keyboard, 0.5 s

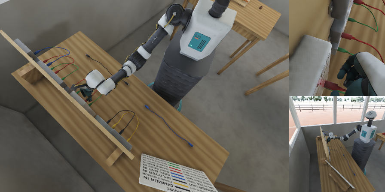R -267 822 303, -4 87 -49, -67 34 65, 13, tips 17 27 106, 17 67 108, 6 44 74, -10 41 65, -22 39 59. Base. Camera 1009, 10 92 38, 99 -11 0

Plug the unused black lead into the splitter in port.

> d59 r26 w30 i1 q9 j6 middle 0 0 1 ring 0 -1 1
